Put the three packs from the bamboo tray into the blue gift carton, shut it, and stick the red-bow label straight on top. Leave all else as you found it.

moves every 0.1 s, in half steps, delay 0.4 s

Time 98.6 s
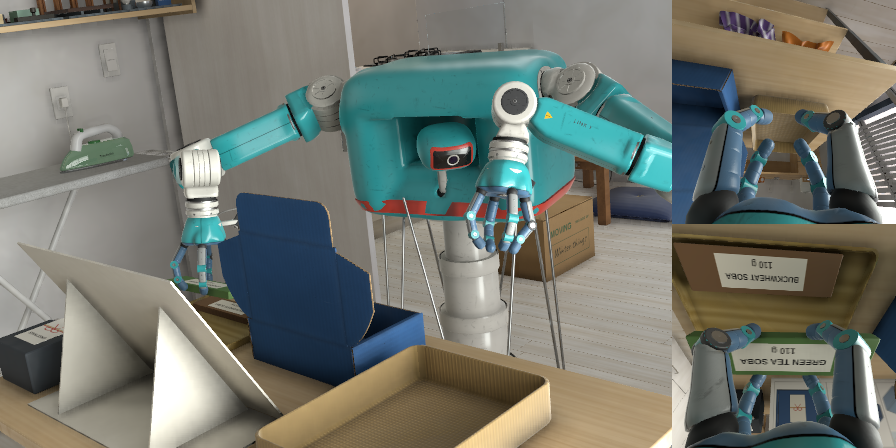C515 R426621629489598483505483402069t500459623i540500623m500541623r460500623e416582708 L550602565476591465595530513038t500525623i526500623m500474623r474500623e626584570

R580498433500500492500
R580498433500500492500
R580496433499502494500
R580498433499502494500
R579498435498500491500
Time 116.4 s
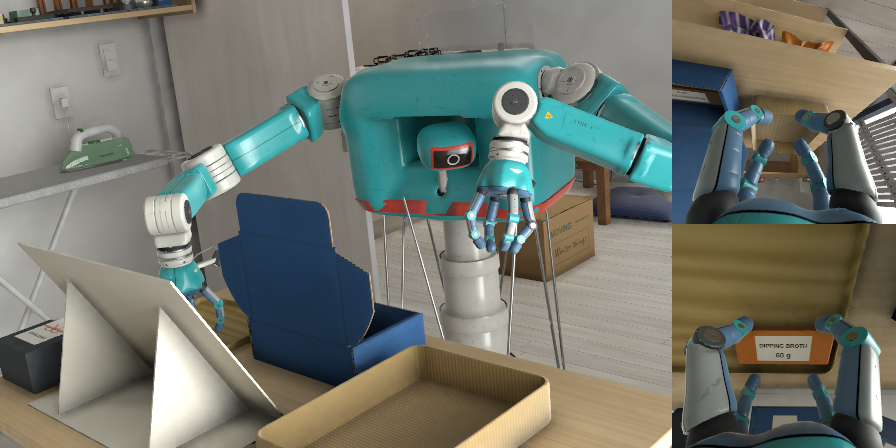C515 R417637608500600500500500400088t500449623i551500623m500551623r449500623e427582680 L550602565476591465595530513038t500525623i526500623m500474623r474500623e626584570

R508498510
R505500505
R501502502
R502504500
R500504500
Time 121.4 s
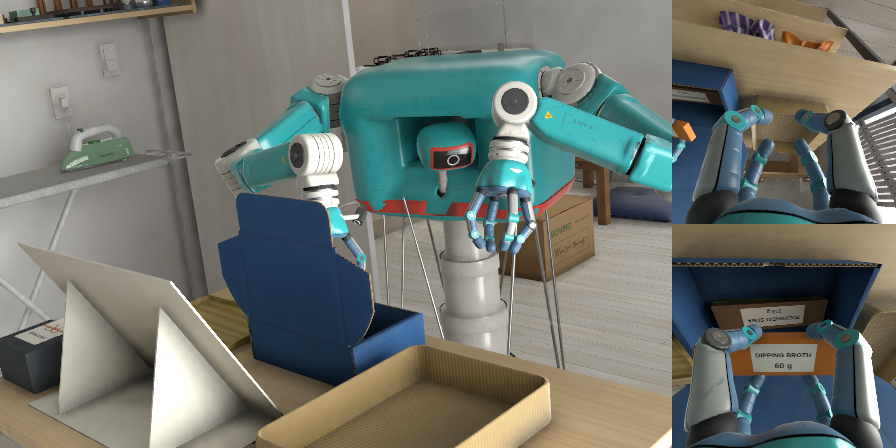C515 R483615582499597475499475403067t500460622i540500623m500541623r459500623e447578657 L550602565476591465595530513038t500525623i526500623m500474623r474500623e626584570

R500538500515500499500i472498492m499472492r529498491
R502538500510500500500i472498492m499472492r529498491
R500536500506500499500i472498492m499472492r529498491
R500530502i472498492m499472492r529498491
R501522502i472498492m499472492r529498491
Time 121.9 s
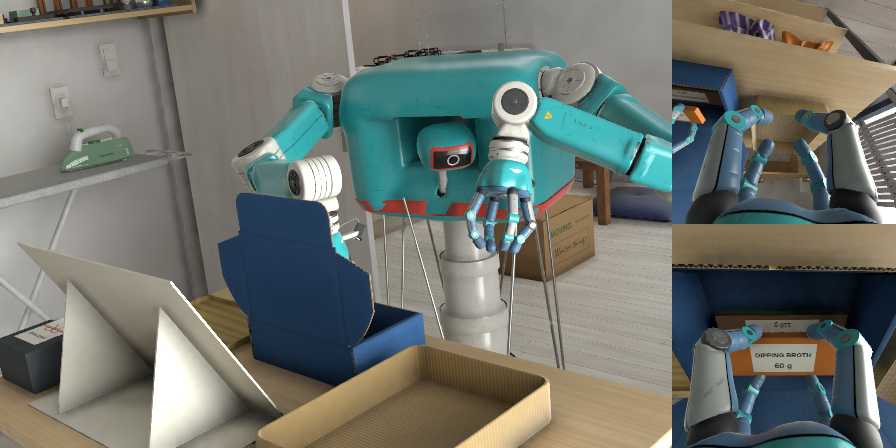C515 R482625581500600495500495400067t500460622i540500623m500541623r459500623e456578652 L550602565476591465595530513038t500525623i526500623m500474623r474500623e626584570

R501514502t500514497i479499495m499478495r522499495
R502508500t500505499i493500499m500492499r508500499
R500502500t500499500i501500500m500501500r499500500
Rt500498500i502500500m500502500r498500500
Rt500497500i503500500m500503500r497500500
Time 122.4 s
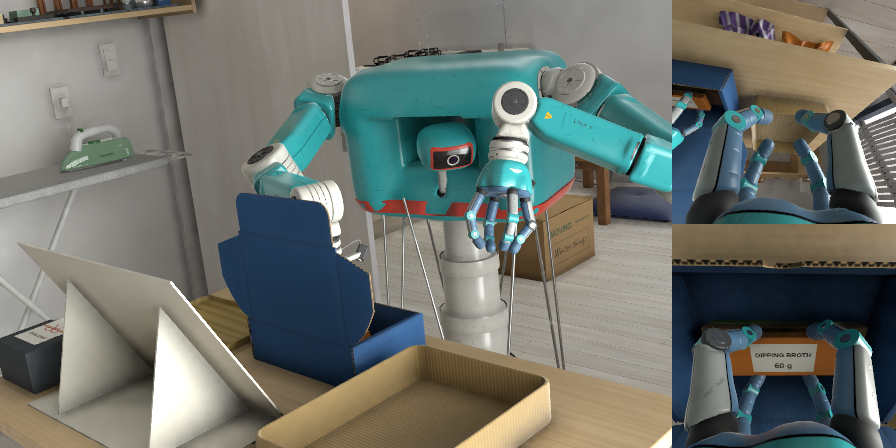C515 R482634581500600499499499400067t500460622i540500623m500541623r459500623e460581651 L550602565476591465595530513038t500525623i526500623m500474623r474500623e626584570

Rt500496500i503500500m500504500r497500500
Rt500494500i506500500m500506500r494500500
hold
Rm500503500r498500500
Ri501500500m500501500
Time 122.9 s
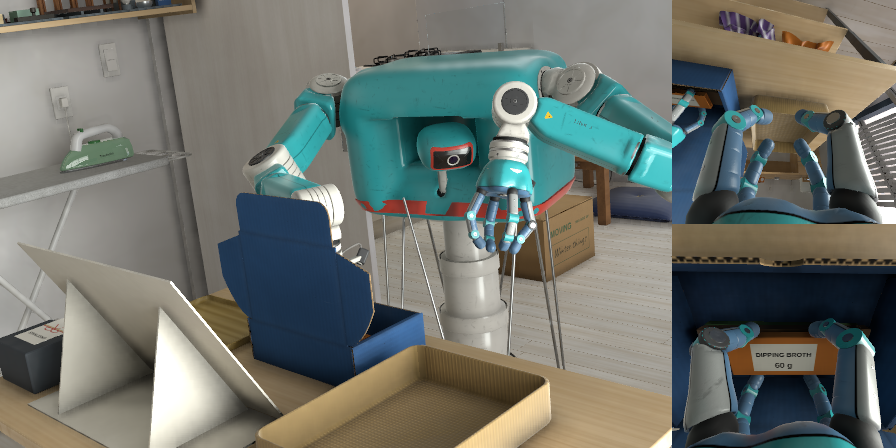C515 R482635581500600499499499400074t500457623i544500623m500544623r455500623e461582651 L550602565476591465595530513038t500525623i526500623m500474623r474500623e626584570

hold
hold
R501468506496500501500 L478486489503506503500e494476490
R501436513489500502500t500505500i495500500m500495500r504500500e457480514 L451474474509514506500e484456482
R497416520483500502500t500513500i488500500m500488500r512500500 L433464463512520509500e467466482
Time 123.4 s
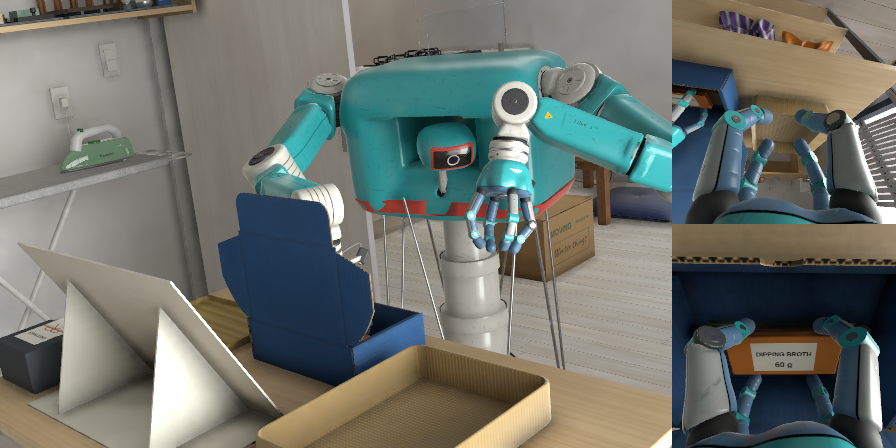C515 R482635581500600499499499400084t500451623i549500623m500549623r451500623e461582651 L550602565476591465595530513038t500525623i526500623m500474623r474500623e626584570

R492408527481500502500i488500500m500488500r512500500 L424460457514522512500
R479410536480498499500t500512500i488500500m500488500r512500500 L419460454514522512500
R463418545479498501500t500511500i488500500m500488500r512500500 L418460456514520512500
R455424549479498501500t500510500i489500500m500488500r512500500 L416464455514518512500
R453426550479496501500t500504499i492500498m500492498r508500498 L416470455512514511500
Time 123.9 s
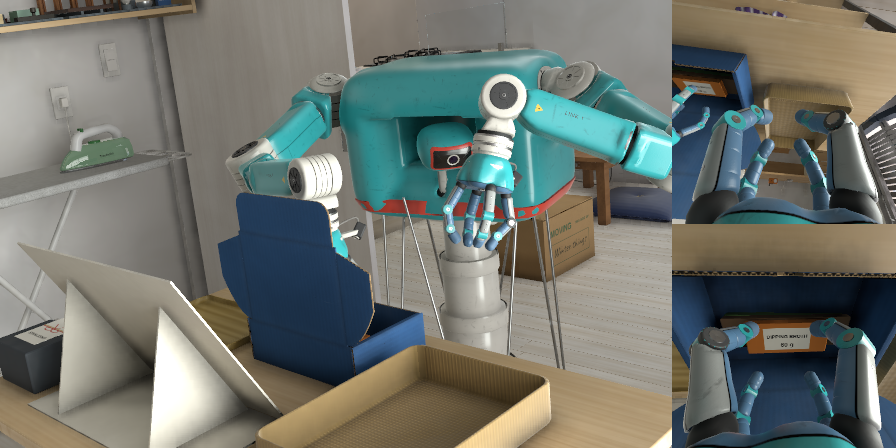C515 R482624583499600492499492400075t500457623i544500623m500545623r455500623e453578654 L540597560470591473594533506038t500525623i526500623m500474623r474500623e622578567

R449428549479496501500t500501500i498500500m500498500r502500500 L414480455512508509500
R443430548480498499500t500503500i495500499m500495499r506500499 L414488455510502509500
R433438538482498500500t500511497i485500495m500485495r515500495 L427492462509500506500
R423448523484500500500t500501500i498500500m500498500r502500500 L447494473507498504500
R413462504486502497500t500507498i490500497m500490497r510500497 L473498485
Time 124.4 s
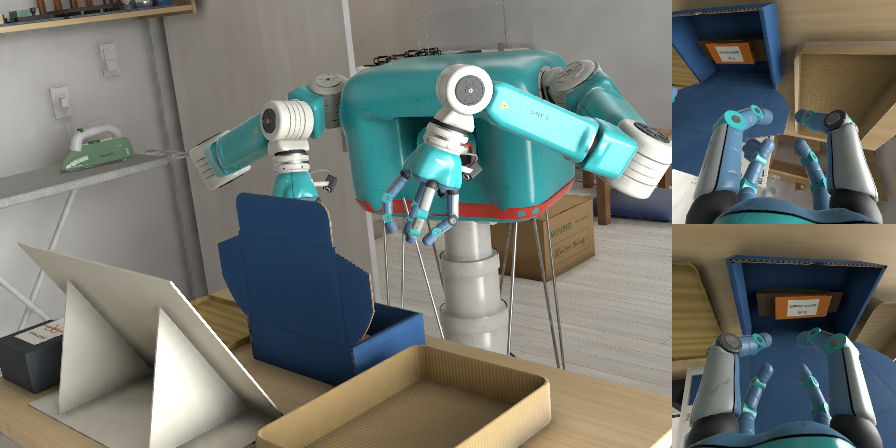C515 R470599596498595469502469405041t500473622i527500622m500527622r473500622e434574667 L514588546456590495590544495038t500525623i526500623m500474623r474500623e602574564

R412476489491502496500t500495502i507500503m500507503r493500503 L493498496
R426488484494502499500
R446492487494502499500
R471494493
R492496500
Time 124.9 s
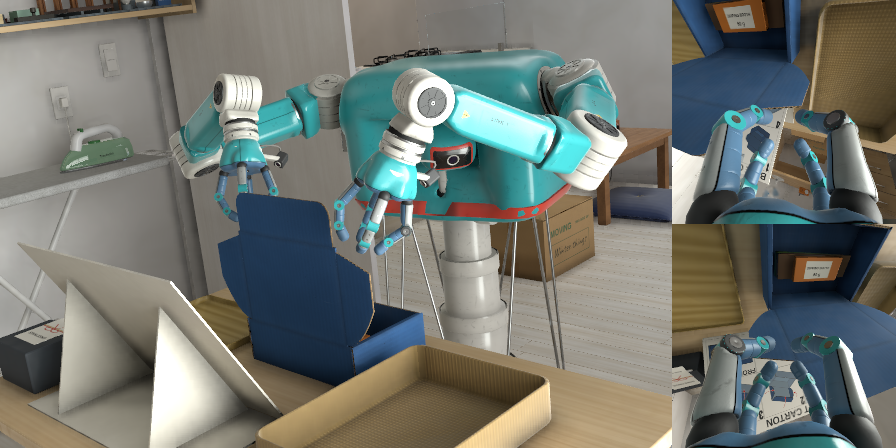C515 R449586602500589454502454411025t500479621i518500620m500518620r482500620e421571684 L499587538453588501588547498038t500525623i526500623m500474623r474500623e584569566

hold
hold
R502510499m500499500r501500500 L499510504
R505524495502502499500t500504499i494500498m500494498r506500498 L495524505502500499500t500496499i495500499m500505499r505500499
R508540494503504495500t500500501i501500500m500500501r501500500 L492540506505498497500t500499500i499500500m500501500r501500500
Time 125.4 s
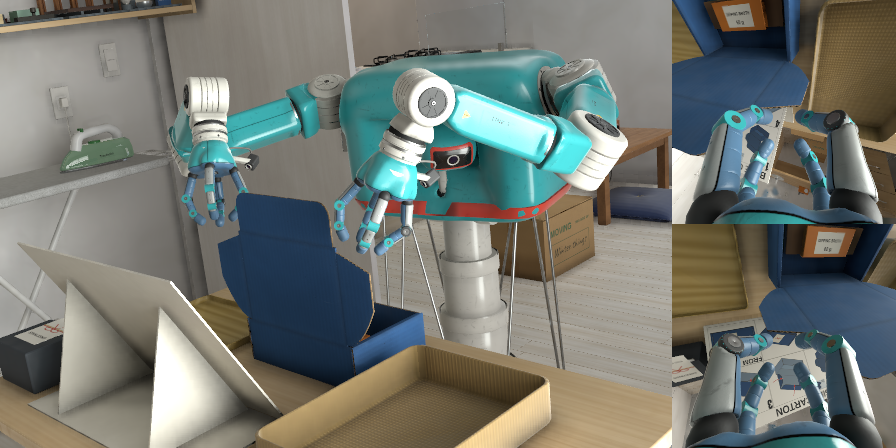C515 R439585599500588452501452412037t500474623i525500623m500525623r475500623e419570687 L499587538452588501588548498038t500525623i526500623m500474623r474500623e584569566

R508550492503504495500t500503499i495500499m500496499r505500499 L490550508505496497500t500497499i496500499m500504499r504500499
R508552492503506495500t500499500i502500501m500502501r497500501 L490552508507494498500t500501501i501500501m500499501r499500501
R508546494504508493500t500504500i498500501m500497500r502500501 L492546506507490498500t500497501i498500501m500502501r502500501
R507528498502514490500t500500501i500500501m500499500r500500501 L494530507509484498500t500501500i500500501m500500501r500500501
R506512499501522486500t500504499i494500498m500493498r507500498 L498512508513478499500t500495498i493500498m500507498r507500498
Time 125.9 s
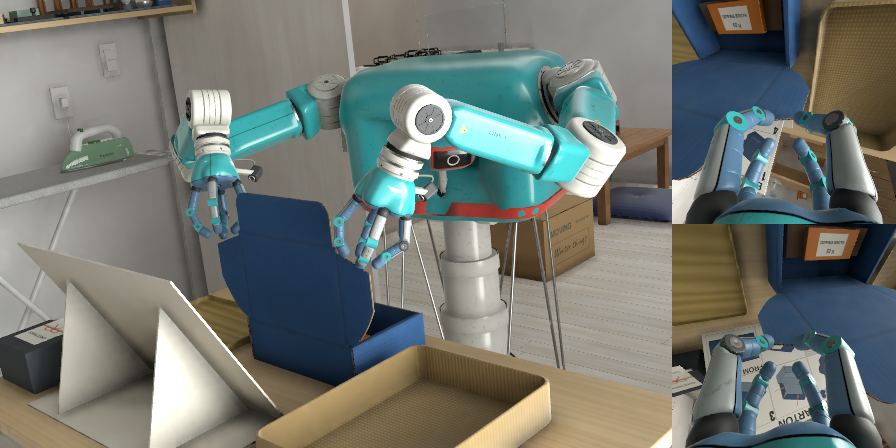C515 R440590598501588453498453412033t500476623i523500622m500522622r478500622e420573687 L498593539453588502588547499033t500523623i523500622m500477622r477500622e584572566

R509502504501540480500t500501500i498500500m500499500r502500500 L506500510522460501500t500498500i497500500m500503500r503500500
R512498511500556473500t500505498i494500498m500494498r507500497e500514508 L511498513531444501500t500496499i496500498m500504498r504500498
R515496514499560471500t500501501i500500501m500501501r499500501 L513498513531442501500t500494498i492500497m500508497r508500497
R517498514498558473500t500502499i497500499m500497499r504500499 L512496517527446500500t500499500i499500500m500501500r501500500
R523498514499552477500t500505498i492500497m500492497r509500497 L513498524522448501500t500498499i494500498m500504499r506500498
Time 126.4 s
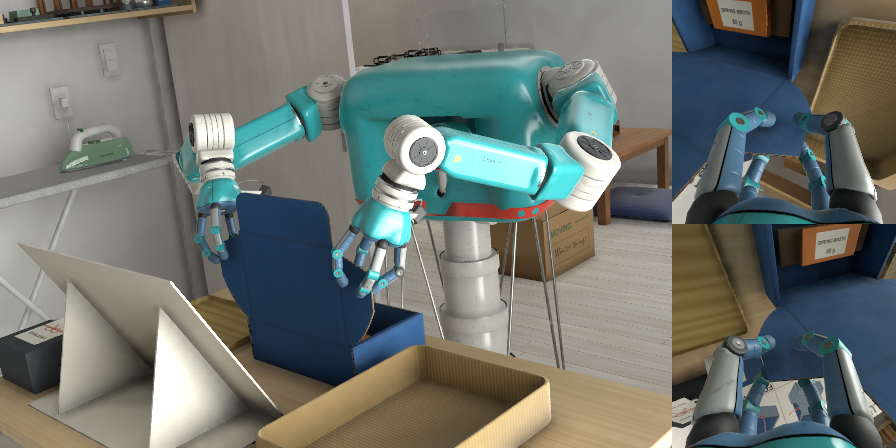C515 R442601597504589455479457412027t500479623i520500622m500519622r481500622e422579686 L496604541455589504588544520028t500521622i520500622m500480622r480500622e582577568

R528498513501548480500t500503501i498500501m500498501r502500501 L512498528520450501500t500497499i491500497m500505498r509500497
R528500511502544484500i498500501m500499502r503500501 L511500529518456500500t500494497i488500494m500510495r513500494
R529500507501542486500t500501501i497500501m500500502r504500500 L508500529515458499500t500494497i488500494m500509496r514500494
R532500504505542489500t500504500i496500500m500497501r506500500 L505500530511458496500t500495498i489500494r513500494
R531502501508542494500t500505500i495500500m500496500r507500499 L501500531508458494500i490500496e495502503
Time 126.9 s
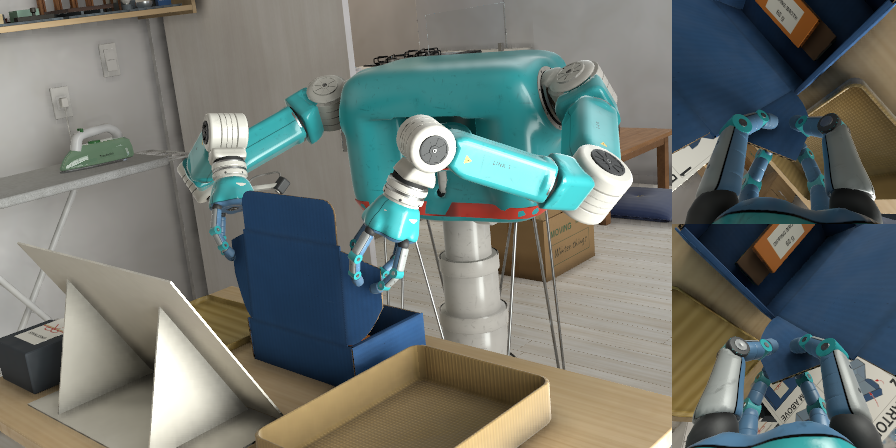C515 R446601599502588452432466435020t500482622i518500622m500516621r482500622e423584687 L499604545453588503566534567019t500517622i518500622m500484621r481500622e586583569

R531502499507540498500t500504500i494500500m500495500r507500499 L499500531506458493500m500503499r510500495
R532500495507540498500t500505500i494500500m500495500r508500499e517486465 L495500530503460495500i491500496m500503499r509500496
R531500491503542497500t500505500i494500500m500495500r506500499e510472465 L491500531505460497500
R528500488501542496500t500505500i494500499m500500499r503500498e514478466 L489502530506460499500r506500498
R525500490501538496500t500505500i497500499m500500499e522492466 L487502528506462501500t500498499m500504498r504500498
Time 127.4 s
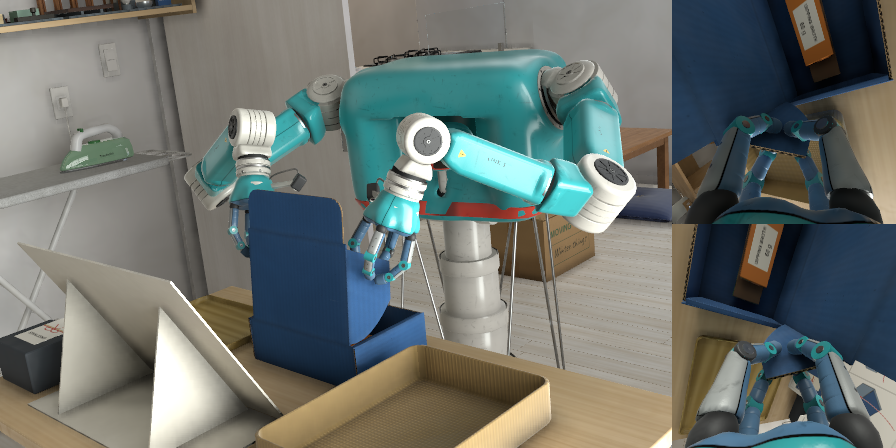C515 R454602601492590457407478471011t500488623i514500624m500512623r484500624e427587682 L501605553457590492530522593003t500509619i512500620m500493618r488500620e588587570

R523502491498534500500t500502498i495500497m500493497r508500496e525502471 L489504528501466502500i494500497r503500499
R521506499494522507500t500505496i489500494m500486494r513500494 L498508526495478505500t500498499i493500496m500505498r505500497
R520510509490508516500t500509494i485500491m500481490r517500492 L507514524486492509500i494500497
R523518516482500522500t500510494i485500491r514500494 L515522524477500517500
R524524518475498527500r512500494 L519528525474504525500
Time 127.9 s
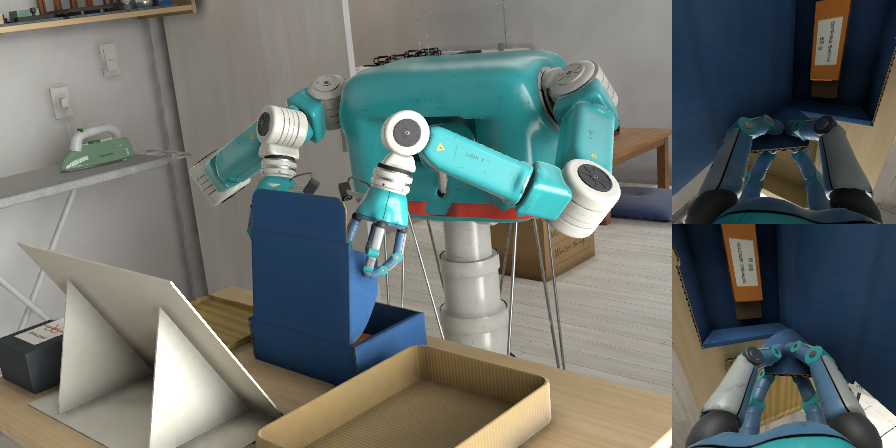C515 R460603599480591464402482508005t500493624i509500624m500512624r487500624e432583673 L499605559464591481493518598006t500510619i510500620m500491618r492500619e583589572

R524528520474496531500 L519532525473506526500
R521530517474496531500m501482490 L517536523471506526500
R519536517474496533500 L516542520469506527500
R517538516474494533500e504518507 L514544520469506527500
R515530514479492528500m501482490r511500494 L513536515472506522500
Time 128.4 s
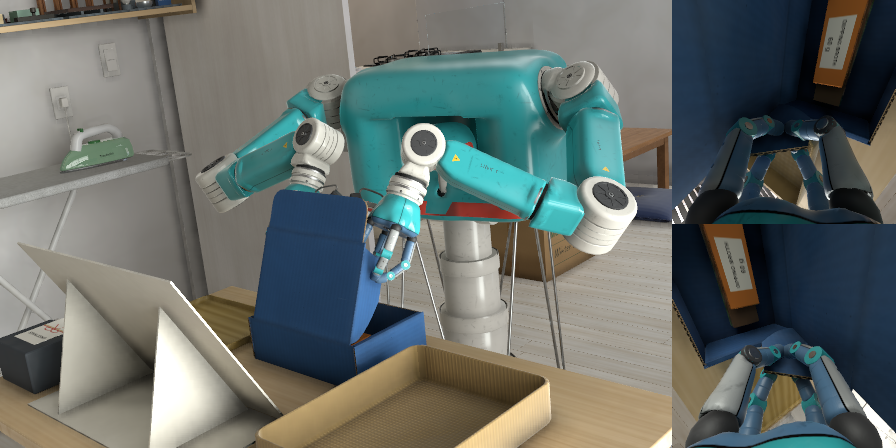C515 R465608602461579453408466520004t500493623i507500623m500510624r491500623e434587672 L502610564452579461482534592007t500510619i509500619m500490619r492500619e590597574

R510520511484492523500m501482490 L510528511480506514500i497500498r503500498
R503506505495492511500m502482489 L505514503491508502500t500499500i499500499m500502499r501500499e524502504
R500494502506490501500m502482489 L500504500498510493500t500501500i501500500m500499500r499500500e509484488
R497486497509490496500m502482489 L499496498502510490500t500503500i502500500m500498500r498500500
R497484497509492496500m502482489 L499492496505508489500t500504500i503500500m500497500r497500500
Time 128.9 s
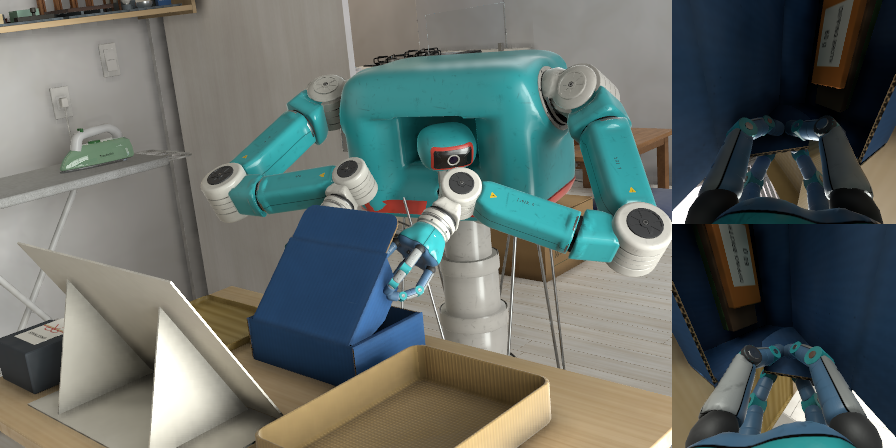C515 R469616606444553436419447526004t500493623i507500623m500510624r491500623e435593675 L507618568435553445475553581007t500510619i509500619m500490619r492500619e607611582

R499488498507494498500t501509494m502482489 L505488497504504493500t500504500i504500500m500497500r496500500
Rt501509494i485500490m503482489r510500494 L514482503503502497500m500497500
Rt501509494m503482489r510500495 L525476514r497500500
Rt501509495m503482490 L531472524t500504501i506500501m500495501r494500501
Rt501509495i485499490m503482489 L534468531t500509502i510500502m500491502r488500502
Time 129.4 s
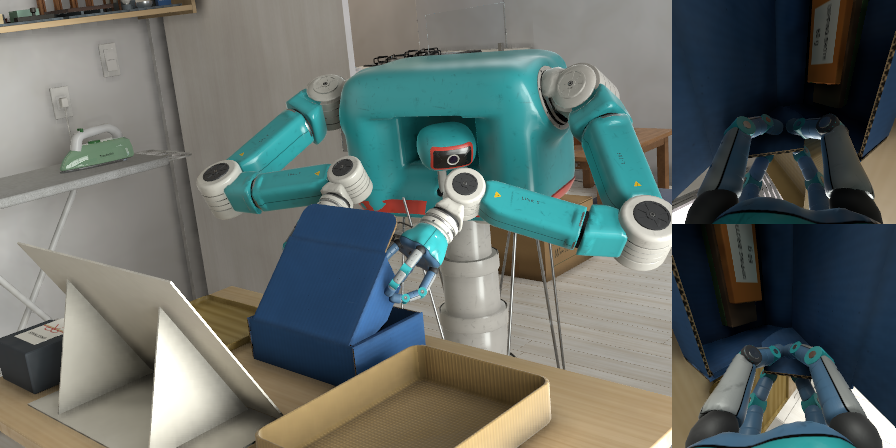C515 R468615607448556435418446519004t500493623i507500623m500510624r491500623e433591677 L507618567434556450483554582013t500513619i512500619m500487619r489500619e609608580

Rt501509495i485499490m503482489 L535462535500500498500t500510503i511500503m500490503r487500503e510488492
Rt501509495i485499490m503482489 L530456546504500493500t500508503i509500503m500492503r491500503e487482487
Rt501509494i485499490m503482489r510499495 L523448559509498490500m500495502e455480483
Rt501509494i485499490m503482489r510499495 L513444567513498487500t500502501i503500501m500497501
Rt501509494i484499490m503482489r509499495 L505440567514500485500
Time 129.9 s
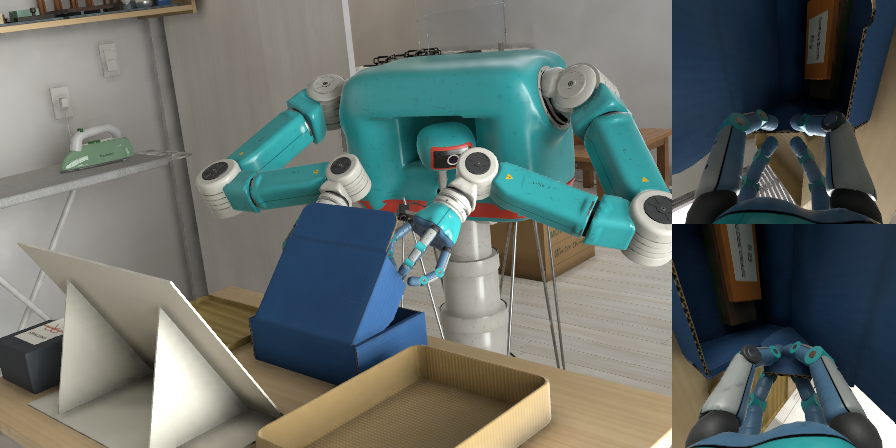C515 R468615607449557435418446518003t500493623i507500623m500509623r491500623e433591677 L514611573435557451484553583028t500521621i520500620m500480621r479500621e613606579

Rt501509495i484499490m503482489 L491448555511502488500t500501500e414452480
Rt501509495i484499490m503482489r509499496 L477454544508502494500i501500500m500499500e430432473
Rt501509495i484499490m504482489r509499496 L464458537506504499500e442424476
Rt501509495i484499490m504482489r509499496 L455460532506504501500e449428482
Rt501509495i484499490m504482489r509499496 L454464528503504503500e454428487
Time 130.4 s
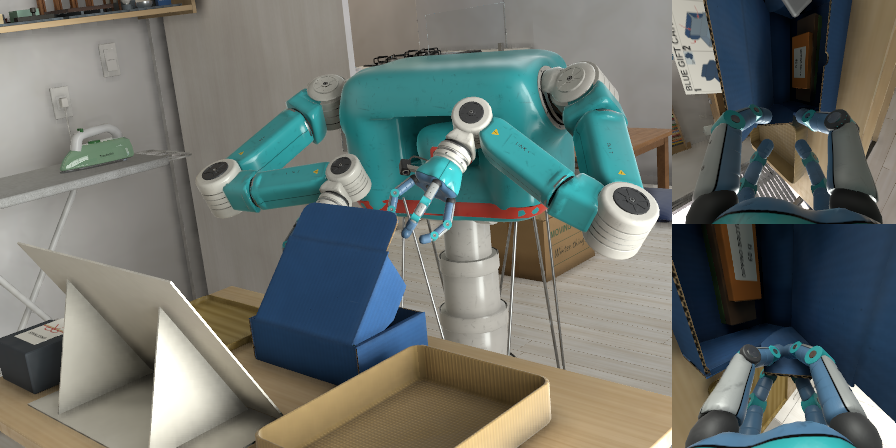C515 R468615607449557435418446518003t500493622i507500623m500509623r491500623e433591677 L518597589441568457490546588040t500527623i527500623m500473623r472500623e599600575

Rt501509495i484499490m504482489r509499496 L457470525501504504500e463434491
Rt501509495i484499490m504482489r508499496 L467476519501504502500e472450495
Rt501509495i484499490m504482489r508499496 L476482513501504502500e481470502
Rt501509495i484499490m504482489r508499496 L488490507501502502500e492486500
Rt501509495i484499490m504482489r508499496
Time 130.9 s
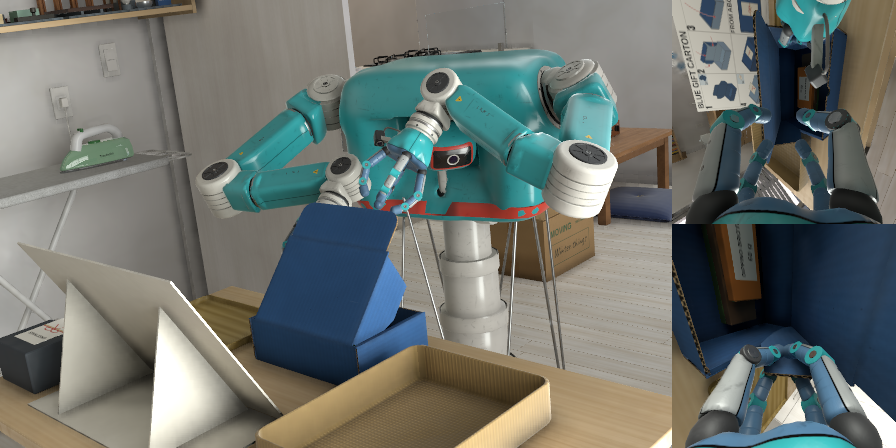C515 R468615607449557435418446518003t500493622i507500623m500509623r491500623e433591677 L507587599440570462492542590042t500527623i527500623m500472623r472500623e582580569

Rt501509495i484499490m504482489r508499497
Rt501509495i484499490m504482489r508499497
Rt501509495i484498490m504482489r508499497 L500498500
Rt501509495i484498489m504482489r508499496 L493498496500500498500
Rt501509495i484498489m504482489r507498496 L486500490503498497500
Rt501509495i484498489m504482489r507498496 L479502487503498497500
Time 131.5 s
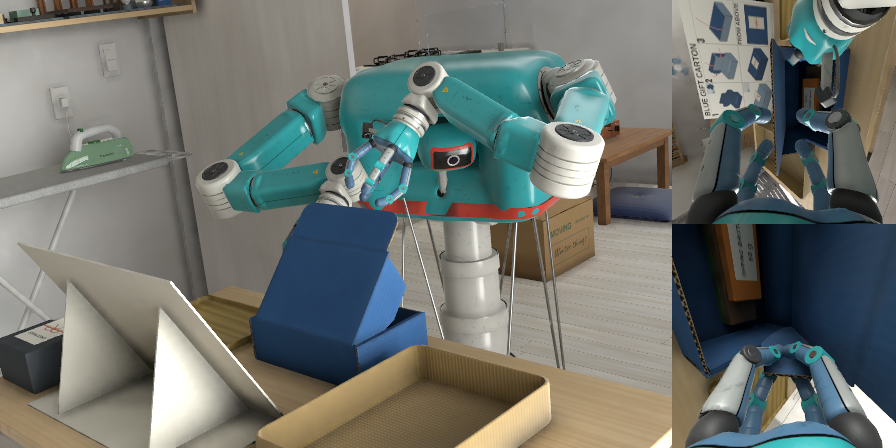C515 R468615607449557435418446518003t500493623i507500623m500509623r491500623e433591677 L503584601438570464493541591042t500527623i528500623m500472623r472500623e578572568

Rt501509495i484498490m505482489r507498497 L477504484503498497500t500496500i496500500m500504500r505500500
Rt501509495i484498490m505482489r507498497 L479508485t500495500m500505500r506500500
Rt501509495i484498489m505482489r507498497 L480512487t500495500i495500500m500505500r506500500
Rt501509495i484498489m505482489r508498497 L484516490t500495500i495500500m500505500r506500500
Rt501507496i487499492m503486492r506499497 L487518493t500495500i495500500m500505500r506500500
